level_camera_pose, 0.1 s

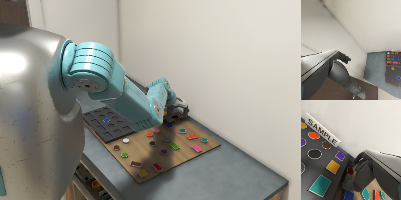R 135 819 1211, 0 100 0, 87 0 49, 16, tips 18 25 107, 17 68 108, 6 44 74. L -315 231 1178, 0 100 0, -10 0 -99, 96, tips 15 12 123, 21 -106 124, 4 -106 125. Base. Camera 830, 1 51 86, 100 -3 0
R534705553500600500587500549016t500500500i500500500m500500500 L421558545500600500490500401096t500500500i500500500m500500500 B500500500

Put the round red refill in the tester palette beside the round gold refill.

Ri500499500
